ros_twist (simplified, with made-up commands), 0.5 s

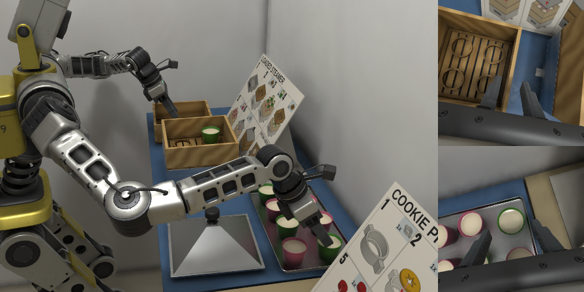R 554 -540 82, 52 -12 -84, -23 -97 0, 71. L 436 140 114, 47 -12 -87, -24 -97 0, 34. Base. Camera 41 -1217 703, 34 83 -45, 93 -38 0

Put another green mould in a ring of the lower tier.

right_twist: {linear: {x: 0.037, y: -0.008, z: -0.057}, angular: {x: -0.01, y: -0.01, z: 0.00}}
right_gripper: {position: 0.071}
left_twist: {linear: {x: 0.000, y: 0.000, z: 0.000}, angular: {x: 0.00, y: 0.00, z: 0.00}}
left_gripper: {position: 0.034}
cmd_vel: {linear: {x: 0.000, y: 0.000}, angular: {z: 0.000}}
